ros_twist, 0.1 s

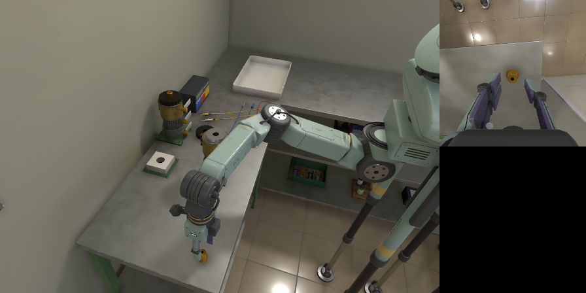R 659 418 75, 0 0 -100, 7 100 0, 46. Base. Camera 491 809 822, 23 -71 -66, -94 -33 3

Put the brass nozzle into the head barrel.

twist: {linear: {x: -0.002, y: 0.001, z: -0.094}, angular: {x: 0.00, y: 0.00, z: 0.00}}
gripper: {position: 0.046}
cmd_vel: {linear: {x: 0.000, y: 0.000}, angular: {z: 0.00}}
